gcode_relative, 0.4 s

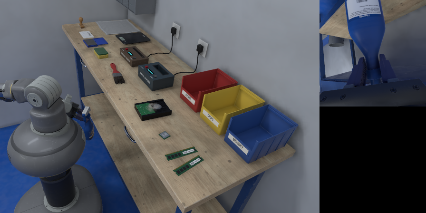R 240 196 640, 75 -44 -50, 50 86 0, 32. Camera -19 -933 1611, 45 66 -60, 86 -50 10

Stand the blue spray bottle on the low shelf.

G91 G1 X18.6 Y2.7 Z-90.3 A0.0 B0.0 C0.0 S0.4
